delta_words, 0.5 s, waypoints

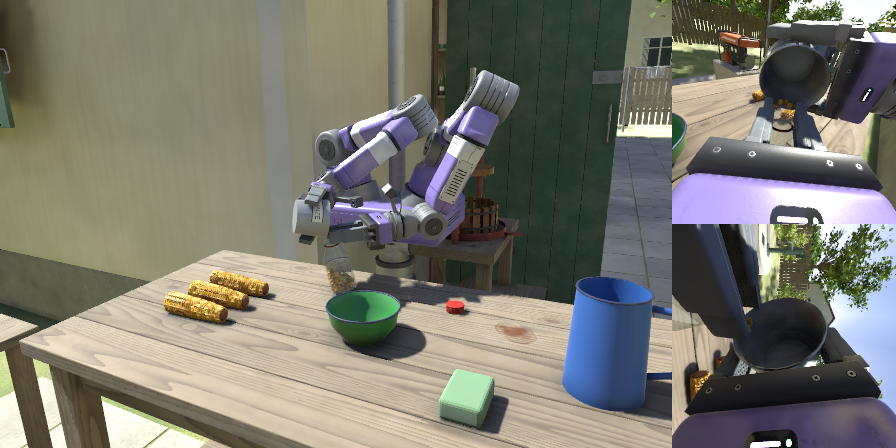R -69 275 1023, -17 12 -98, 20 -97 -15, 81. L -19 314 1044, -98 5 -19, -19 0 98, 29. Camera 1252, -1 27 96, 100 4 0

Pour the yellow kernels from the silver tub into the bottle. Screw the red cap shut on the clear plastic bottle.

R down 9 near 12 tipaway 31 cw 5 tipleft 7 close 9 L away 1 tipleft 1 close 5
